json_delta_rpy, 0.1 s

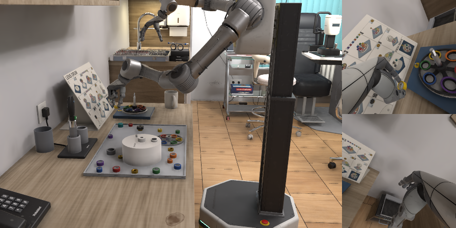R 634 -296 379, 0 0 -100, 100 -8 0, 104, tips 9 -10 133, 25 112 135, 7 113 135, -11 113 131. L 721 131 78, 5 14 -99, -87 48 2, 11, tips 15 -31 134, 16 -69 135, 7 -48 67, -11 -47 60. Base. Camera 118 1794 574, 18 -94 -30, -98 -19 1

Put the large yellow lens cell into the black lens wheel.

{"right": {"position": {"x": 0.1, "y": -0.4, "z": -0.1}}, "left": {"position": {"x": 2.5, "y": -22.5, "z": 1.5}, "rotation": {"roll": -0.1, "pitch": 0.2, "yaw": 3.8}, "grip": 0.00}}
